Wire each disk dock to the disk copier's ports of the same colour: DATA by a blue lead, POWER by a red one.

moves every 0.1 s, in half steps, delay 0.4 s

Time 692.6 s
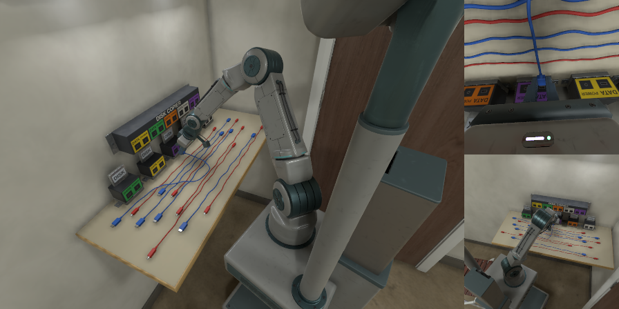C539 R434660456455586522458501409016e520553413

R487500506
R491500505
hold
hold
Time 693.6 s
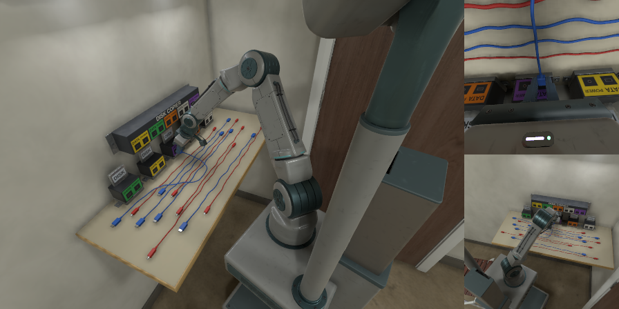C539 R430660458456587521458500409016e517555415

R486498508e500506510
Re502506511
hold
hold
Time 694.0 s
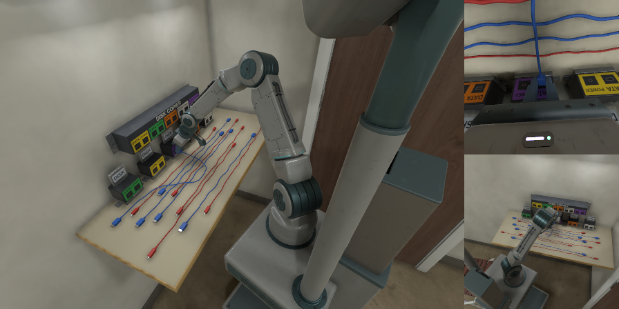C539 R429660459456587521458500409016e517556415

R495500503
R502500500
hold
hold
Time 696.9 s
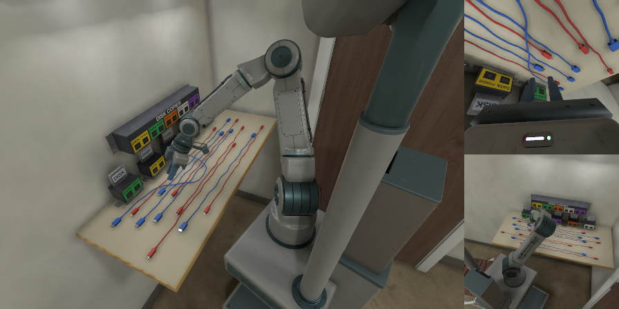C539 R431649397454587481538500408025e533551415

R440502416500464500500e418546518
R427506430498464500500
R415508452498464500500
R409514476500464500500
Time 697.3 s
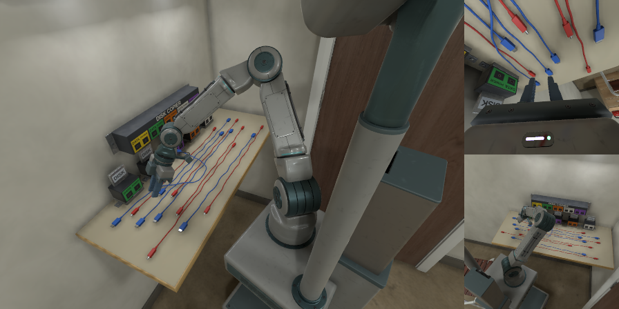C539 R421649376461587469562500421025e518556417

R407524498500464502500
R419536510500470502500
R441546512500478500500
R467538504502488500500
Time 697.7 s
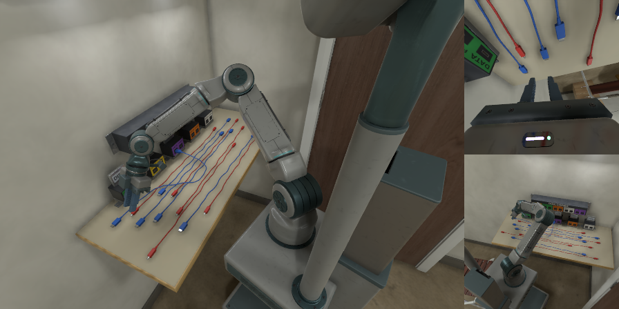C539 R403651365472587459581499442025e497572421

R486522501502496502500
hold
hold
R500500500
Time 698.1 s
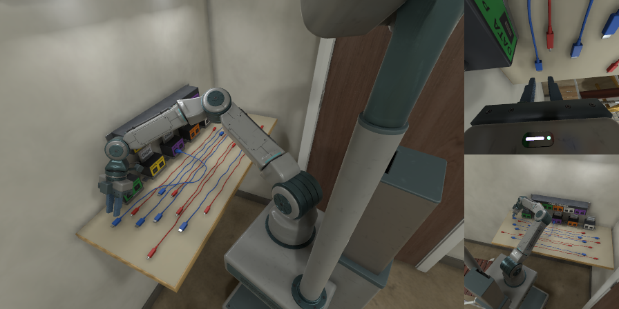C539 R390659366480587455590499457025e483588421

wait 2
R504520503
R506540503
R502540500
R500528498
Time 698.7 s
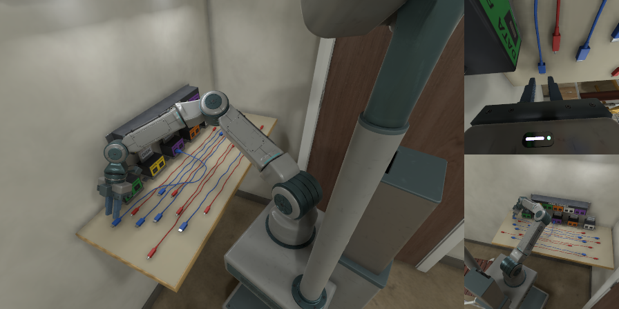C539 R389660366479587455590500457025e483588421

R500518498
R500512500
R500506500
hold
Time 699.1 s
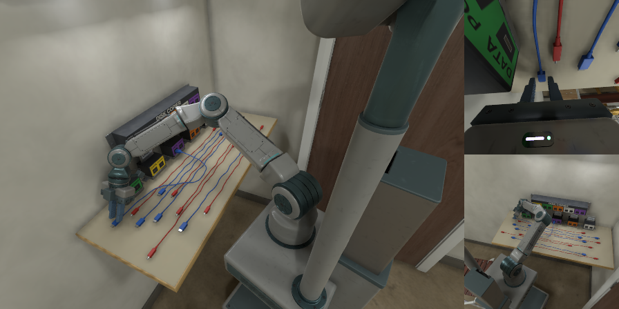C539 R390667366479587455590500457025e482591422

hold
R500504500500500500475
hold
hold
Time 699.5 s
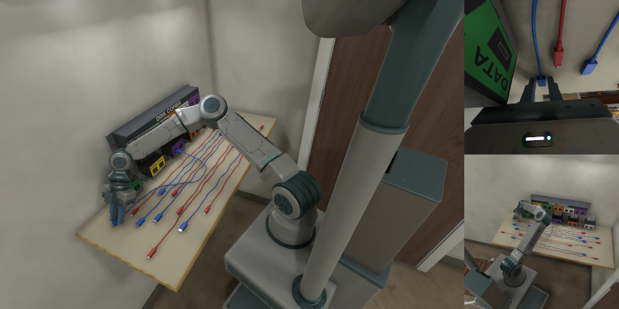C539 R390669366479587455590500457025e482592422

hold
R500498500
R504488499500502500500
R519468493500508500500
R545450488500514500500e544444506
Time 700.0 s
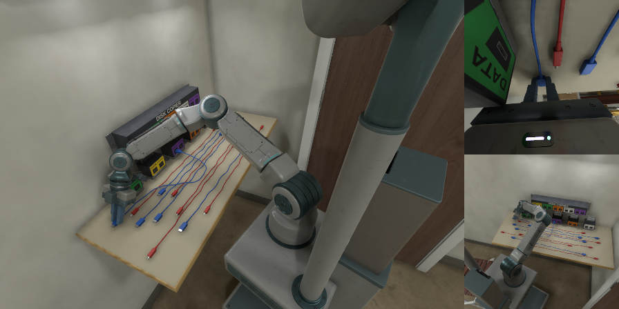C539 R390669366479587455591500458016e482592422

R565442487500520500500e564424503
R580444496498524500500
R588450510498526500500
R588456532500526500500
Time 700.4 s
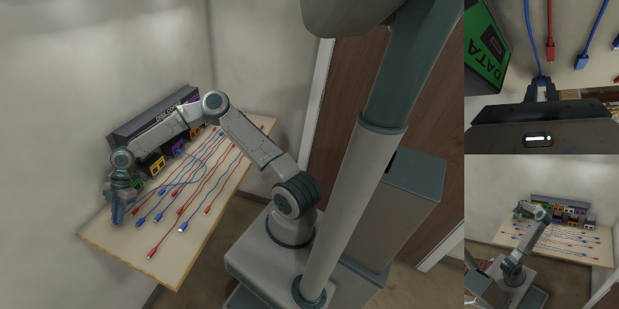C539 R395663365476587456588500452016e487585422

R580462553500526498500
R569466571498526498500
R558470583498526500500
R551474590500526500500
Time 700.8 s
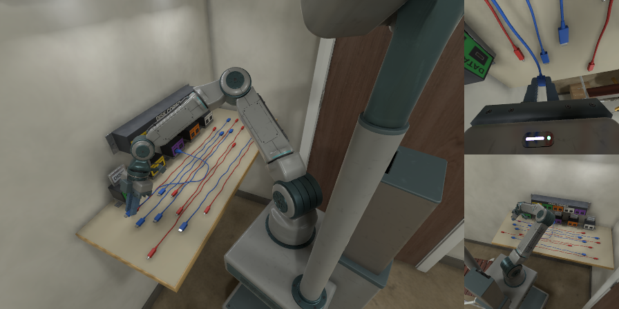C539 R413652367467586462577501436016e507566421

R546478594500528500500
R542480597500528498500
R539480600500526500500e567494502
R539482600500526500500e565498501
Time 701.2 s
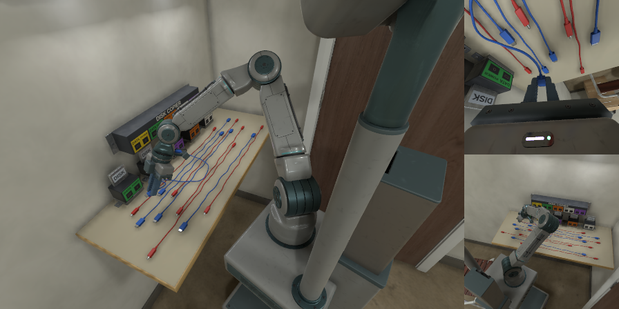C539 R426645385460586469562500422016e528558421

R541482601500526500500e558498496
R539482598500526500500e552496491
R542482597500528500500e546496490
R544482597500528498500e544496490
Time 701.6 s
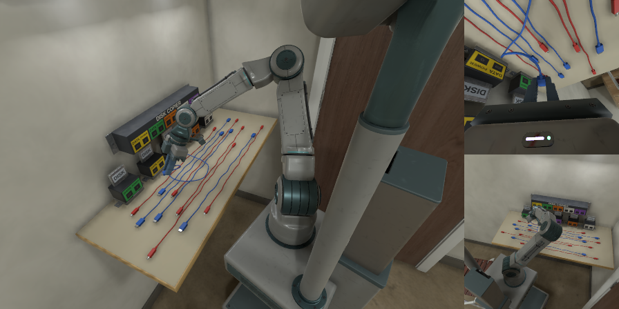C539 R435641406455586477545500411016e543556421

R546482597502526498500
R546482597502526500500
R546482596500528500500
R548482596500528500500
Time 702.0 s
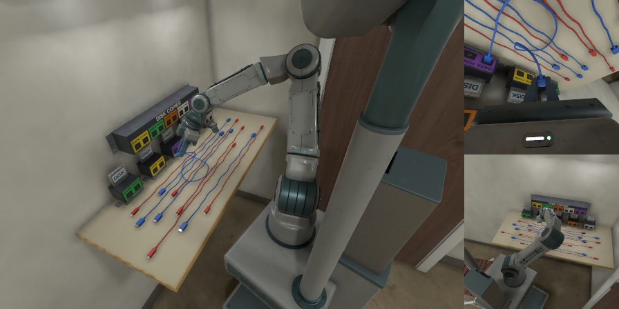C539 R445637428452586487525499403016e554555419

R546482596500526500500
R546480596500526500500
R544480597500528500500
R537478598500528500500e503506509
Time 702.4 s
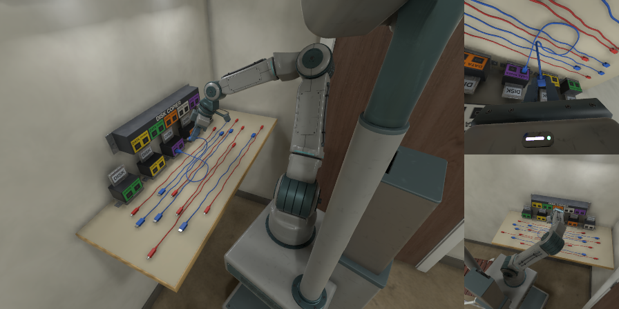C539 R455633449450587497505500400016e561555417

R525478602500528498500e491512517
R512478604502526498500
R489478598502526500500
R464480587500526500500
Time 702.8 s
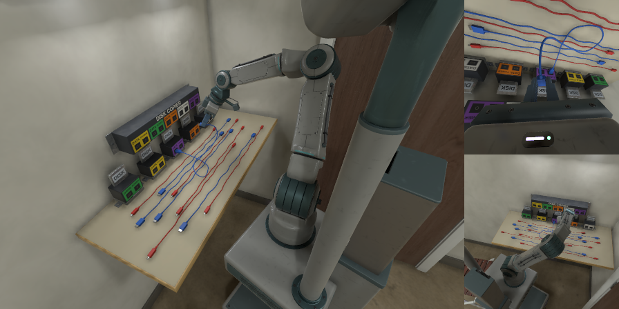C539 R464628471450586507485499401016e564556418

R449486570500522500500
R445492547502516500500
R459496527502510500500
R478498512
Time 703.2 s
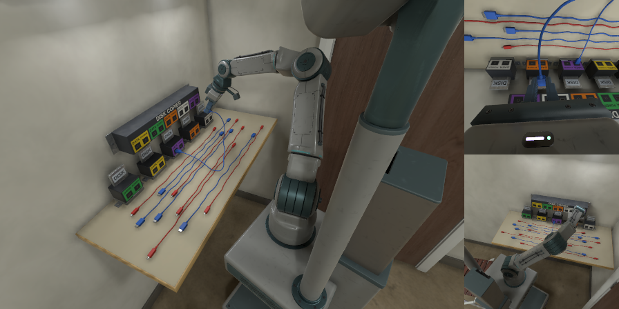C539 R462623492453587517465499406016e555560424

hold
hold
hold
R498500500
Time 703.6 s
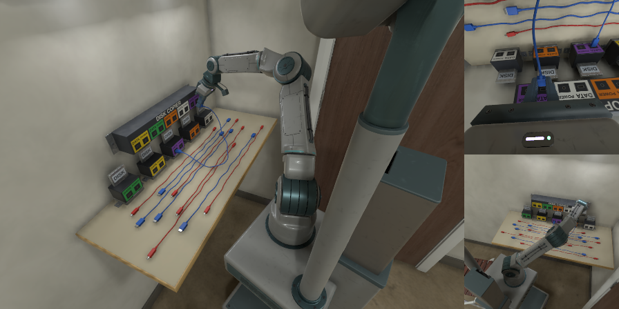C539 R453622499455587521458500409016e545562428

hold
hold
hold
R491500503
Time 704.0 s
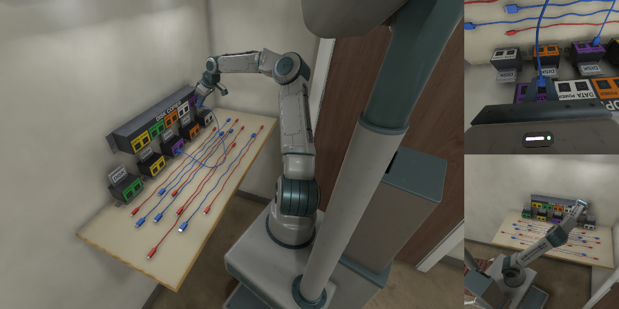C539 R453622499454586521458500409016e545562428

R481500507
R474502510
R476500510
hold
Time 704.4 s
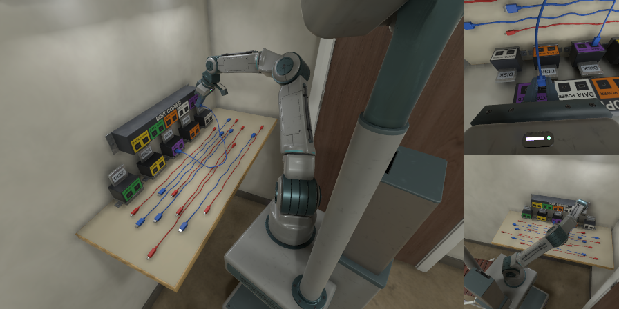C539 R453622499454586521458500409016e544563428

R487502506
hold
hold
R483500507
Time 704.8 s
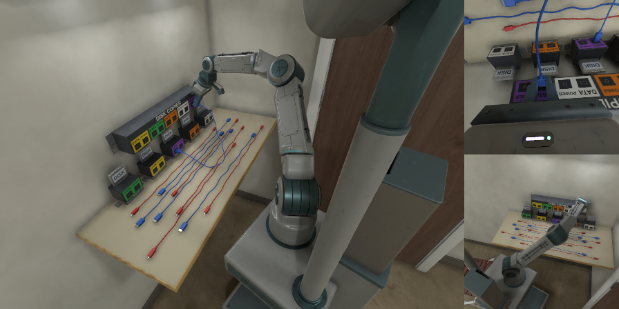C539 R450622501455587520458500409016e541565430

R478500510
R478500512
R482500509
R493500503
R500500500
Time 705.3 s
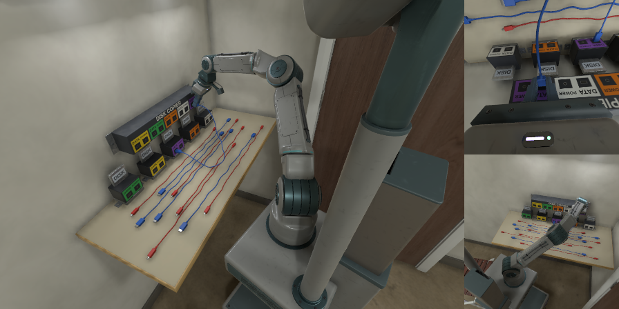C539 R449622501456588520458500409016e539565430

R504500499
hold
hold
R500500498500500500510
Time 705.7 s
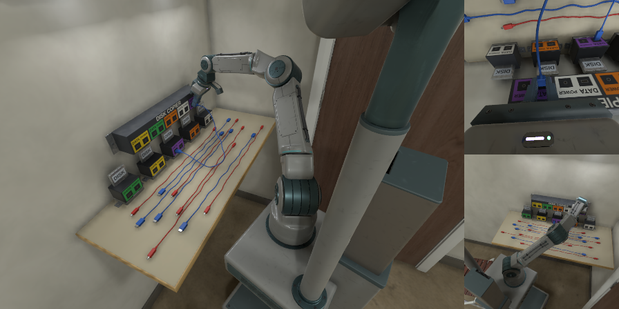C539 R448622501455587521458500409016e540565430

R502500498500500500509
hold
hold
R500498500
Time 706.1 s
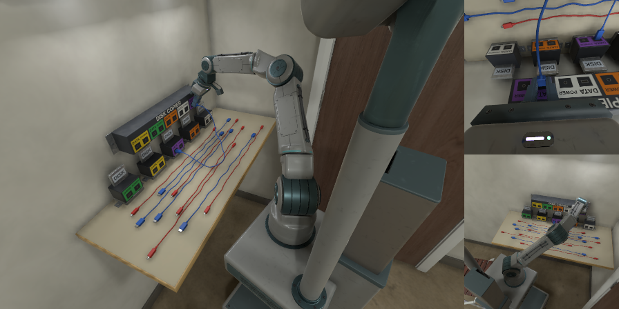C539 R448622501454586521458500409018e541564430

R507492497
R516484493500504500500
R535480488500514500500e525472476
R550484482498524500500
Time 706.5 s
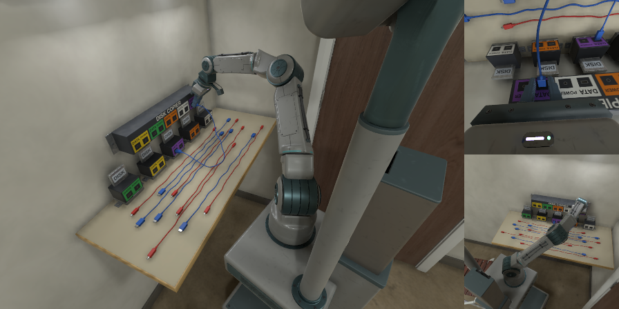C539 R449622501454586521458500409025e541564429

R562494483498530502500
R566504485498534502500
R565514489498536500500
R564522493498538500500
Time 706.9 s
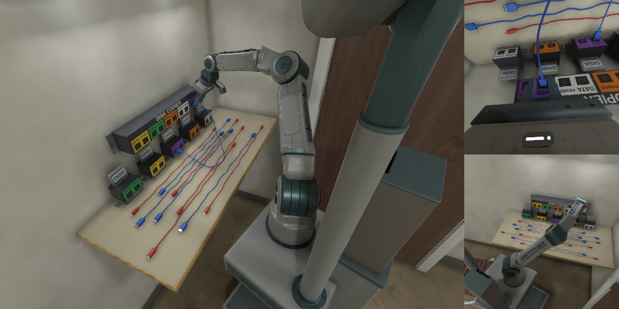C539 R456619499457587525449500414025e546558424

R561530499498538502500
R555538508500536502500
R544546516500536500500
R533552520498536500500
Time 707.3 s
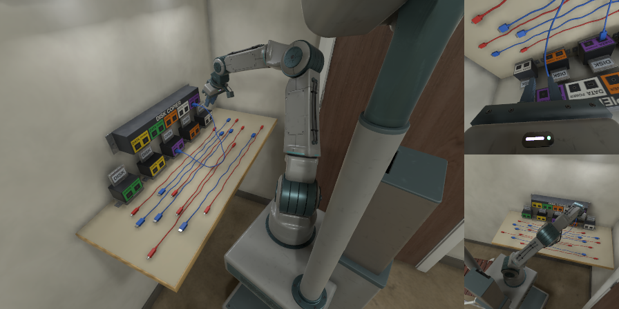C539 R470622496464587535428498431025e549549413

R518556526498536502500
R507558530500538502500e457518525
R492558533500538502500e446522529
R482554533500538502500e434526529
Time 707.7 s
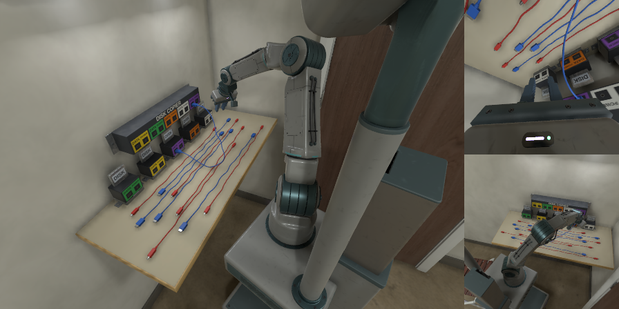C539 R480631499474586543411497454025e545547409

R472550532500536500500e428530528
R466548531500536500500e428536528
R464546530500536502500
R464546530500534502500
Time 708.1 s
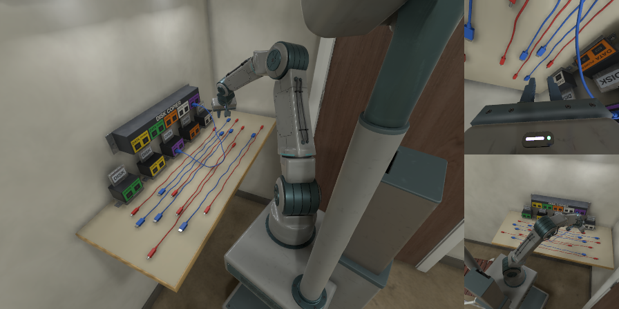C539 R479644506486586548402495481025e534552415

R467546527500526502500
R472542521502518500500
R484526511
R493510503500502500500
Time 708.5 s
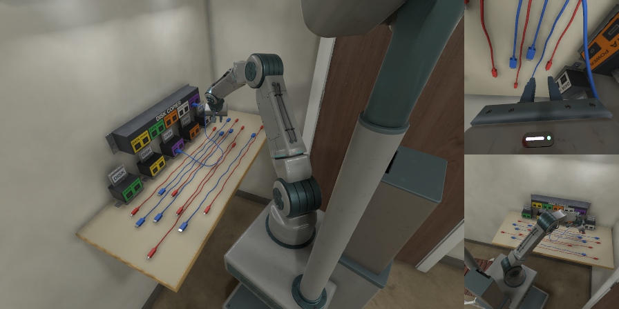C539 R472654513498587550400494507025e519561422

R500502502
hold
hold
hold
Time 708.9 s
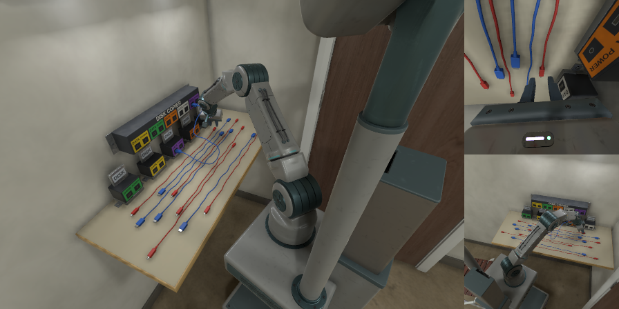C539 R468660516502586550401493515025e513566425

hold
hold
hold
hold
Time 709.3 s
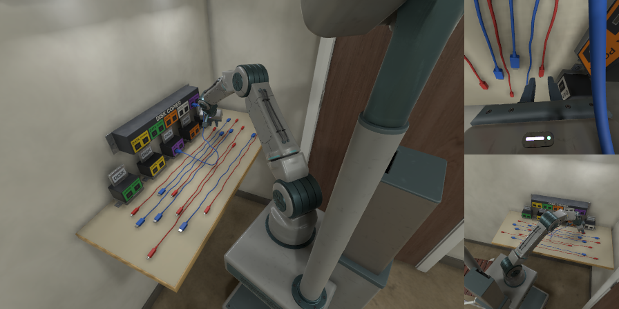C539 R468660516502586550401493515025e512567425

R501520506499490494500
R500538514500480490500
R500538514499486492500
R501526506
